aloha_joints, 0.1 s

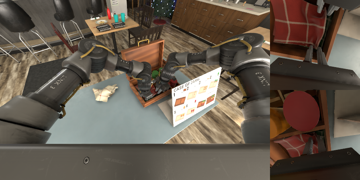R joints 94 23 -123 92 -53 5 41, 538 -186 63, 0 9 -100, -88 -48 -4, 17. L joints 90 -10 -116 84 -57 -5 123, 483 -83 63, 12 -13 -98, -88 -48 -4, 16. Torso joints 774. Base. Head 0 54. Camera 123 0 660, 58 0 -81, 0 -100 0
[1.573, -0.179, -2.033, 1.467, -0.987, -0.080, 2.148, 0.14, 1.644, 0.395, -2.152, 1.613, -0.931, 0.081, 0.711, 0.15, 0.774, 0.000, 0.000, 0.000, -0.001, 0.950]

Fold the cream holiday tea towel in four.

[1.595, -0.173, -2.013, 1.485, -1.006, -0.069, 2.160, 0.14, 1.667, 0.401, -2.141, 1.630, -0.949, 0.093, 0.721, 0.15, 0.774, 0.000, 0.000, -0.001, -0.001, 0.950]
